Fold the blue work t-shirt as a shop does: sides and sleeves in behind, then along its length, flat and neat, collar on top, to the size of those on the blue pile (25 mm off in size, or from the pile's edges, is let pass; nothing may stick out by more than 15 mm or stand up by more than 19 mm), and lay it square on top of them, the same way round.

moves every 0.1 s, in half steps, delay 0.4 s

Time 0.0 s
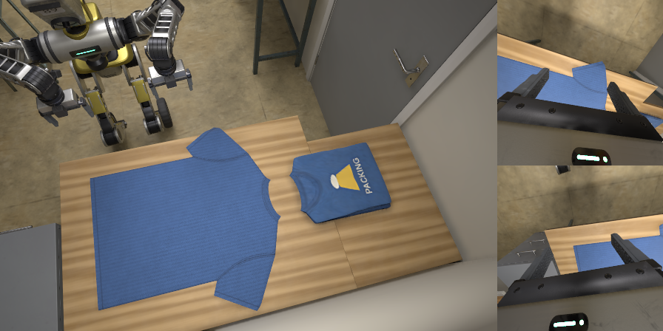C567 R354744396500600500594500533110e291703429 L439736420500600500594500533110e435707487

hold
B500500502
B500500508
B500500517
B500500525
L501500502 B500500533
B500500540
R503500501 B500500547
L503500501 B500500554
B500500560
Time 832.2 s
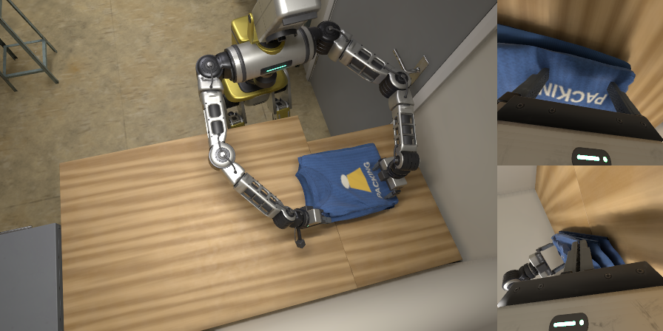C567 R581788318583555507445583495003e483740359 L636791356500600498524498403110e635730428

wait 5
R497502499502502499500
R494502501
R492502501
R492502501500500500500
R492502501
R490502502499502498500
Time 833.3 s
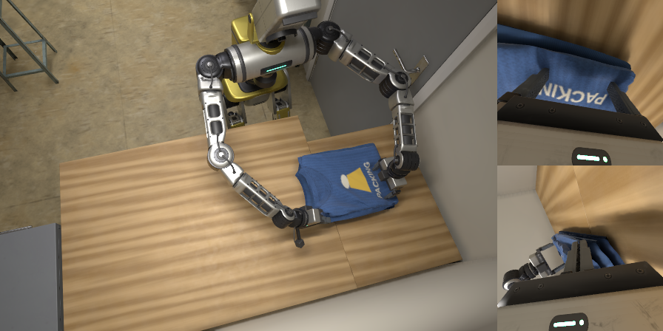C567 R580788318583555507445584496003e482740359 L636791356500600498524498403110e635730428

R490502502
R490502502
R490502502502500499500
R489502500
R491500500
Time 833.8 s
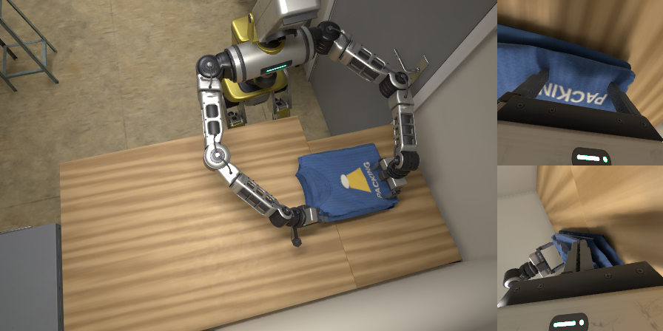C567 R578789319584554506446584496003e477740359 L636791356500600498524498403110e635730428

R494500501
R496502500500502500500
hold
R497502497500500500500
hold
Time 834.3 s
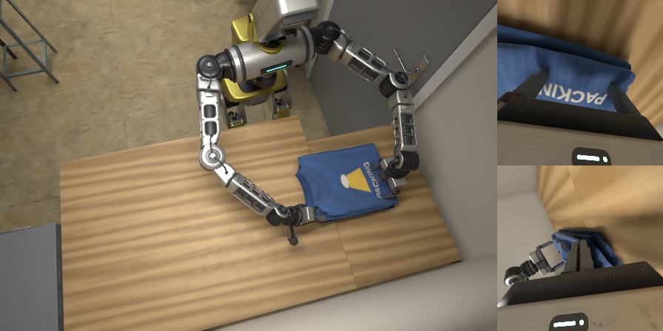C567 R576789320585553506447585497003e475740359 L636791356500600498524498403110e635730428

hold
R499502498
R499504498
hold
R497504499
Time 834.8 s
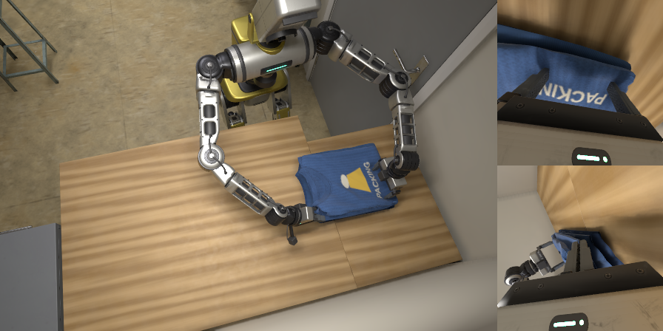C567 R576789320585553505447585497003e474741359 L636791356500600498524498403110e635730428

hold
hold
hold
R499500498498498501510
R502500499498498501506
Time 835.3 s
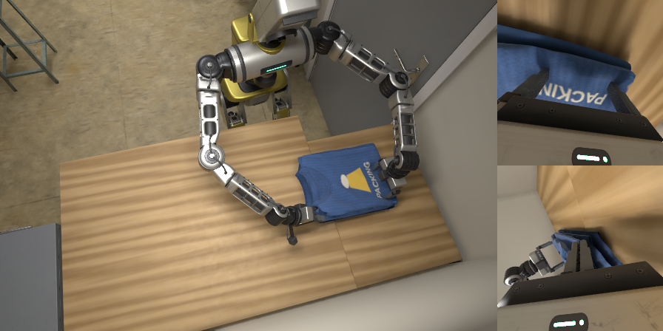C567 R576789320585553505447585497003e474741359 L636791356500600498524498403110e635730428

R502498499
R501498497501500502510
R501498497
R504498500500500500503
R504498500
R503498501
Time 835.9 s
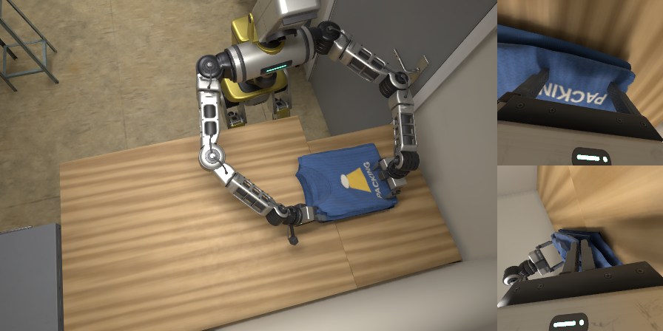C567 R576789319584553506447585496013e475740359 L636791356500600498524499403110e635730428

R503498501
R499498498
R493498499
R486498497501500502503
R479498496
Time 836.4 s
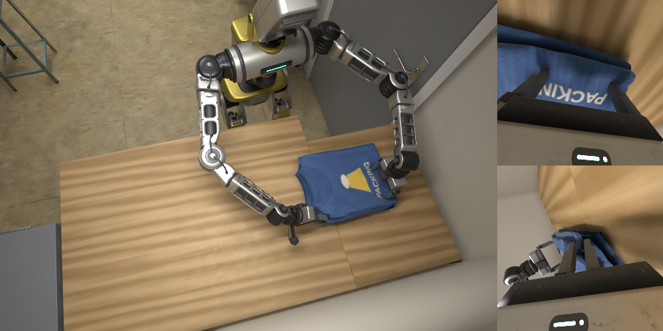C567 R577788320584553505447585496016e475740359 L636791356500600499524499403110e635730428

R472500495
R468500497
R468500497
R471498498499500503500
R478500499
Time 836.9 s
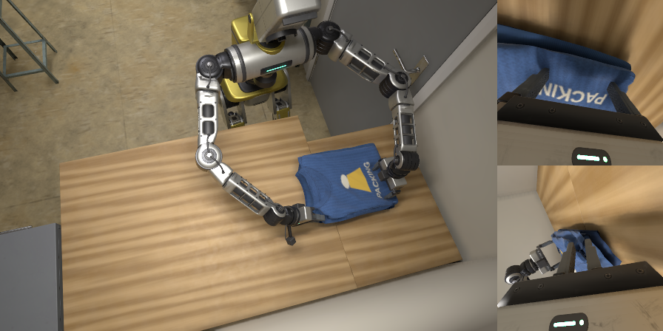C567 R572787319584554506446584496019e471739358 L636791356500600498524499403110e635730428

R487498499
R491498500501498502505
R496492500
R497488499501500502504
R498486501
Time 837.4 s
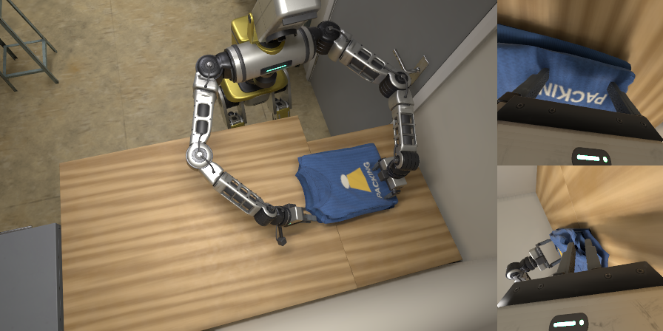C567 R565787319583555505445584496019e464738358 L636791356500600499524499403110e635730428

R498484501499500503504
R500484500500500504500
R499484498499500503504
R500486500501500502500
R500488500
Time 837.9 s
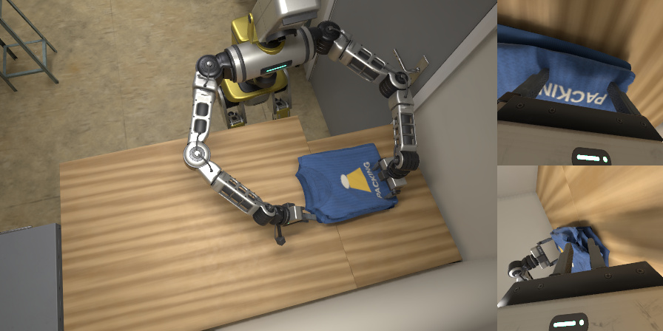C567 R564784319583556506444583496032e463736358 L636791356500600499524499403110e635730428

R502492499
hold
hold
L501496502503500501500
L499492503
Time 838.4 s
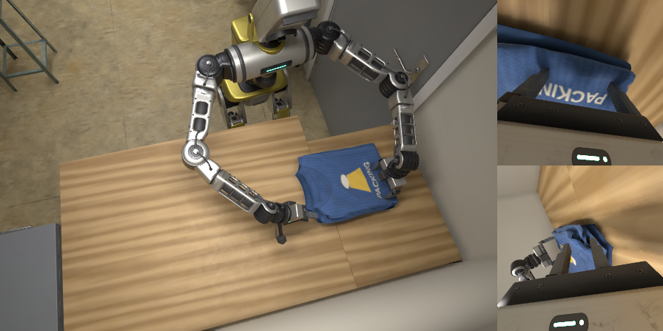C567 R564780319582558505443582496036e463732358 L636791356500600499524499403110e635730428

L499484503
L500476500
L500470500
L499468498
L500466500
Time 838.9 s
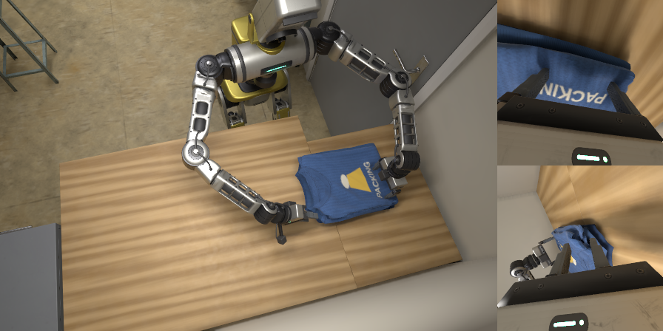C567 R564780319582558506443582496036e463732358 L636789356500600499524499403110e636730429

L498466501500500500496
L494468507
L489470516500500500491
L482470528
L475472537497500499490
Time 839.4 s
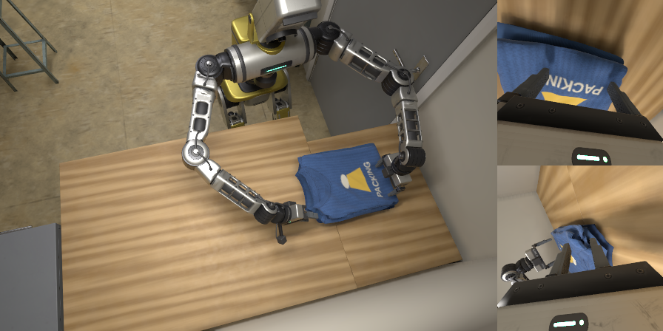C567 R564780319582558506443582496036e463732358 L636782356500600500524500403109e636727429

L471476543
L471480543497500499493
L474484540
L478488534498500501500
L486492519
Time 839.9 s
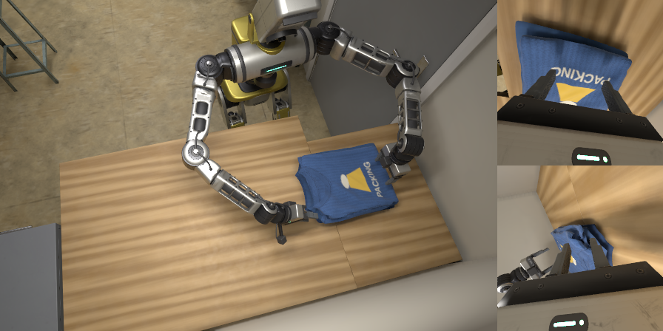C567 R564780319582558506443582496036e463732358 L631773363501600498524498403087e640723434

hold
hold
hold
L490504507500502500496
L480506515497502499491
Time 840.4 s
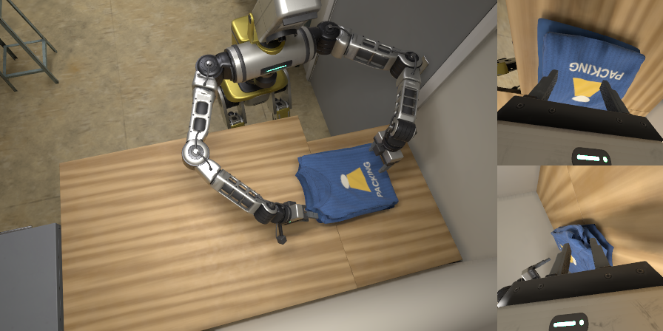C567 R564780319582558506443582496036e463732358 L626770371501600496524496403080e644722443

L475508522
L472510525497500499493
L466512528
L463512529498500501494
L461512530497500499500
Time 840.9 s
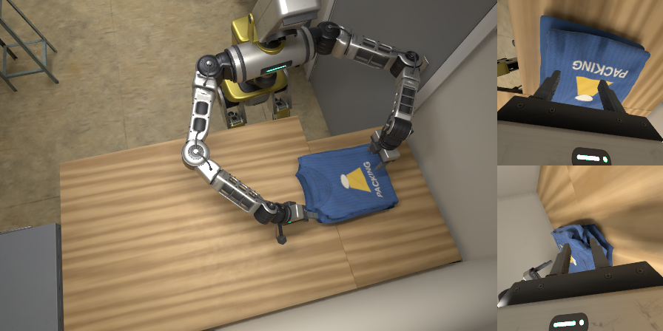C567 R564780319582558506443582496036e463732358 L623771373501600495523495403071e644723444

L462514532497500499493
L462514532498500501500
L463512531498500501495
L464512529497500499500
L467510525497500499496
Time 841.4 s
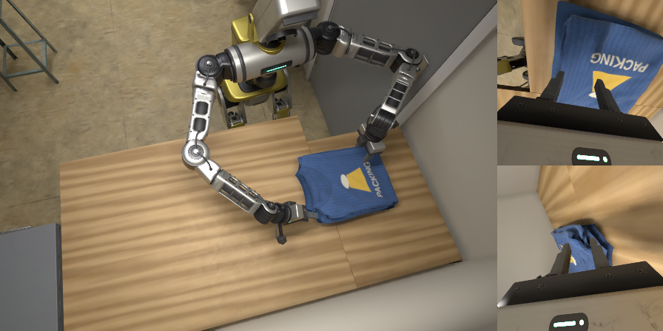C567 R564780319582558506443582496036e463732358 L613774381502600492523492403051e646724448

L473508523498500501500
L479508518498500501500e502494505
L489504509e501494502
L496500502
hold
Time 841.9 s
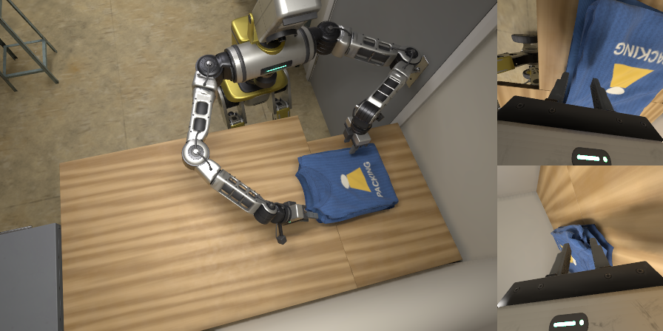C567 R564780319582558506443582496036e463732358 L603777389503599490523489403042e647726451

hold
hold
Le503480501
Le501462497
Re502496499 Le499456498
Le496452495
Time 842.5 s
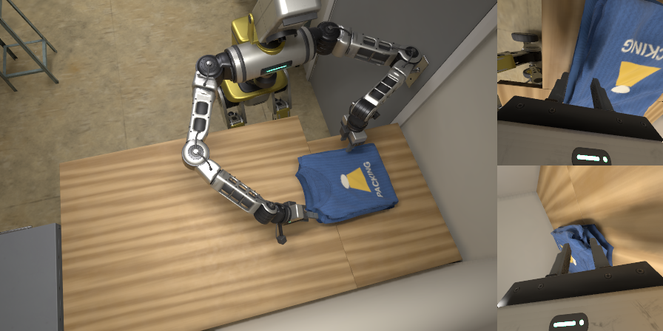C567 R564780319582558506443582496036e463732358 L601778391503599489523489403042e647725452

Le497456499
Le495456498
Le492450497
Le489448494
Le486448493
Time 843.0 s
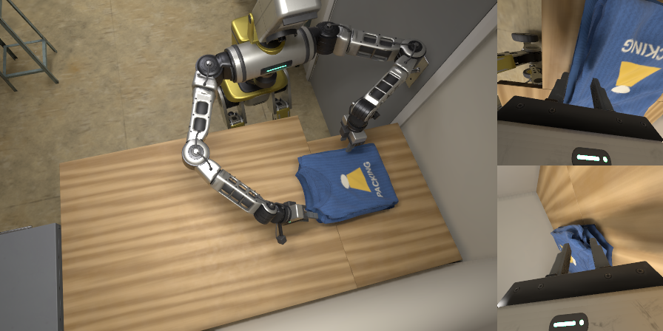C567 R564780319581558506442582496036e463732357 L601778391503599489523489403042e646714451

Le483450492
L500500500e482450493
Le482454493
hold
hold
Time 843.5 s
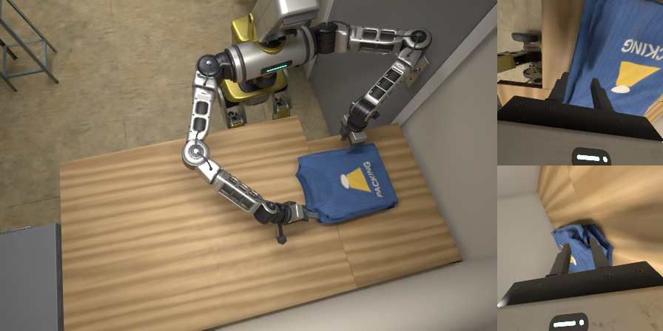C567 R564780319582558506443582496036e463732357 L601778391503599489523489403042e644703450

hold
L494504496
L488506492
L484508488e495508478
L483510486500500500497e497516477
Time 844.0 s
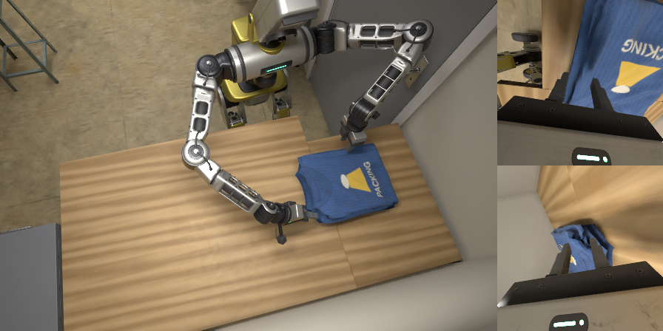C567 R564780319582558506443582496036e463732357 L601778391503599489523489403042e641694449

L484514488500500500497e497516477
L486516489e498516481
L490516491e500518485
L496516495e502520490
L497518499
